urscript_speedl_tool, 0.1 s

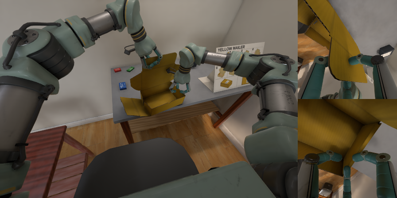R 185 430 474, -1 100 3, 92 0 39, 28, tips 0 -23 132, 19 10 131, -19 10 130. L 26 258 482, 40 90 17, -38 0 92, 1, tips 0 12 131, 6 -4 130, -5 -4 129. Base. Camera 504, 0 73 68, 100 0 0

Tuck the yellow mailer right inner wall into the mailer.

speedl(in_tool([0.000, 0.000, 0.000, 0.00, 0.00, 0.00]), a=5) # right
rq_move(198) # right
set_thumb([0.000, 0.000, 0.000]) # right
set_index([0.008, 0.000, 0.012]) # right
set_middle([-0.001, 0.000, 0.012]) # right
speedl(in_tool([0.001, 0.003, 0.003, 0.00, 0.00, 0.00]), a=5) # left
rq_move(247) # left
set_thumb([0.000, 0.000, 0.000]) # left
set_index([0.000, 0.000, 0.000]) # left
set_middle([0.000, 0.000, 0.000]) # left
set_base([0.000, 0.000, 0.00])
